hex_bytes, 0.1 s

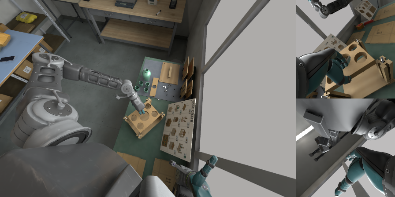R 181 307 -103, 33 -72 62, -31 -70 -65, 96, tips 15 -12 123, 21 106 124, 4 106 125, -13 107 122. L -66 722 188, 5 100 -3, -64 6 77, 32, tips 15 -24 124, 24 -71 125, 6 -71 125, -10 -43 55. Base. Head 45 69. Camera 943, 0 93 36, 100 0 0

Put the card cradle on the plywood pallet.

8008008008008008000008008008008008008008008008008008008007FE7FC817800800800D2C800800800800800800800800800800800800800800800800800
